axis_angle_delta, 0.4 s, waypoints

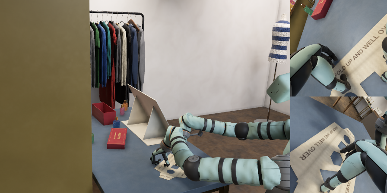R 627 -45 9, 0 -2 -100, -9 100 -2, 62, tips 13 -11 103, 12 90 103, 5 37 62. L 680 64 2, -15 -1 -99, -99 -8 15, 25, tips 13 -13 90, 13 -66 91, 5 -37 63. Base. Camera 39 1166 707, 54 -80 -27, -82 -57 3

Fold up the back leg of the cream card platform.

right position: 0.0 0.0 -1.0; rotation: -0.99 0.09 0.11 1.2; gripper: 6.0; thumb: 0.0 0.0 0.1; index: 0.2 -0.3 0.1; middle: 0.0 0.0 0.0
left position: 0.1 0.0 -0.1; rotation: 0.05 0.13 0.99 0.5; gripper: 2.6; thumb: 0.0 0.0 0.0; index: 0.0 -0.1 0.0; middle: 0.0 0.0 0.0
base: 0.0 0.0 0.0
